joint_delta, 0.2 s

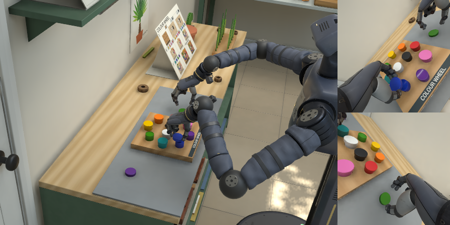R joints 75 47 -81 101 56 -60 40, 597 -168 69, 0 0 -100, 94 33 0, 49, tips 15 15 124, 23 79 125, 6 79 125, -10 41 66, -21 39 59. L joints 50 34 -46 111 42 -85 33, 552 117 91, 0 0 -100, -94 35 0, 35, tips 15 -20 124, 24 -69 125, 6 -71 125, -10 -42 56, -22 -41 51. Torso joints 629. Base. Camera 277 1460 1111, 19 -81 -55, -96 -27 7

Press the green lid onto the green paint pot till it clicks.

R500500500500500500500499t500499500m500500500r500500500l500500499 L498499499501499500501485t501485497i499507499m500508498r500500500l500500500 B500500500
